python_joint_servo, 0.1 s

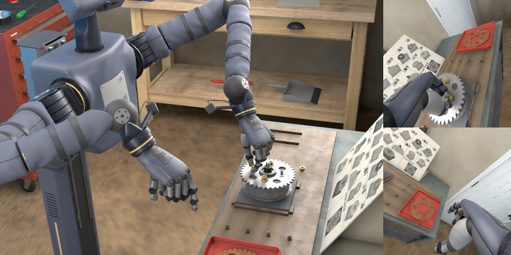R joints 119 81 -101 127 77 -76 48, 460 -323 1102, 0 0 -100, 100 0 0, 56, tips 15 -1 125, 15 95 126, 6 44 74, -10 40 65, -22 39 59. L joints 118 34 -130 117 62 -36 67, 506 77 969, 0 1 -100, -84 55 0, 0, tips 14 -37 124, 16 -60 125, 6 -44 65, -10 -40 58, -21 -41 52. Torso joints 698. Base. Camera 939 -1207 1826, -38 79 -48, 91 42 -4
right.servo_j([2.084, 1.411, -1.764, 2.219, 1.350, -1.324, 0.839])
right.gripper.move(0.056)
right.move_thumb(0.015, -0.001, 0.125)
right.move_index(0.015, 0.095, 0.126)
right.move_middle(0.006, 0.044, 0.074)
right.move_ring(-0.010, 0.040, 0.065)
right.move_little(-0.022, 0.039, 0.059)
left.servo_j([2.061, 0.585, -2.276, 2.049, 1.080, -0.629, 1.168])
left.gripper.move(0.000)
left.move_thumb(0.014, -0.037, 0.124)
left.move_index(0.016, -0.060, 0.125)
left.move_middle(0.006, -0.044, 0.065)
left.move_ring(-0.010, -0.040, 0.058)
left.move_little(-0.021, -0.041, 0.052)
torso.move(0.698)
base.move(0.000, 0.000, 0.000)

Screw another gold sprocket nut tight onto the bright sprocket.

right.servo_j([2.085, 1.413, -1.763, 2.220, 1.351, -1.326, 0.838])
right.move_index(0.015, 0.096, 0.126)
right.move_middle(0.006, 0.044, 0.073)
right.move_ring(-0.010, 0.040, 0.066)
right.move_little(-0.021, 0.038, 0.059)
left.servo_j([2.120, 0.575, -2.375, 1.989, 1.377, -0.390, 0.684])
left.move_thumb(0.016, -0.049, 0.120)
left.move_index(0.018, -0.046, 0.121)
left.move_middle(0.006, -0.044, 0.062)
left.move_ring(-0.010, -0.041, 0.057)
left.move_little(-0.021, -0.041, 0.051)
